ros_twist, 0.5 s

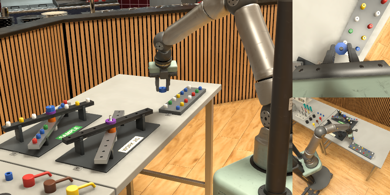R 618 5 910, 30 -18 -94, -52 -86 0, 31. Base. Camera -646 965 1422, 78 -54 -33, -58 -81 -4

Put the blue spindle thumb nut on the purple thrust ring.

twist: {linear: {x: -0.079, y: 0.224, z: 0.030}, angular: {x: 0.01, y: 0.01, z: 0.26}}
gripper: {position: 0.021}
cmd_vel: {linear: {x: 0.000, y: 0.000}, angular: {z: 0.000}}
